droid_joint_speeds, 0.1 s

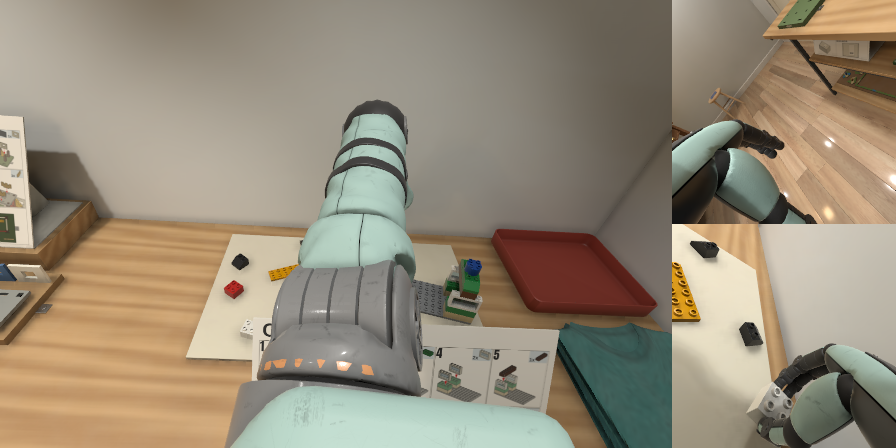R joints -15 102 -86 67 68 52 43, 32 -773 868, 0 0 -100, 81 -58 0, 27, tips 13 20 104, 20 60 105, 6 60 105. L joints -7 -3 -20 144 30 -126 53, 306 152 921, -5 0 -100, -100 0 5, 81, tips 13 10 103, 18 -89 104, 3 -89 105. Torso joints 304. Base. Head -84 38. Camera 34 -89 1445, 4 -78 -62, -99 -11 7

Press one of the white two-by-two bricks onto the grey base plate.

[-0.30, 0.21, -0.17, 0.81, 1.18, -0.02, -0.23, 0.85, 0.000, 0.000, 0.000, 0.000, 0.000, 0.000, 0.000, 0.000, 0.000, 0.00, -0.01, -0.01, 0.00, -0.01, -0.01, 0.00, 0.00, 0.000, 0.000, 0.000, 0.000, 0.000, 0.000, 0.000, 0.000, 0.000, 0.000, 0.000, 0.000, 0.00, 0.00, 0.00]
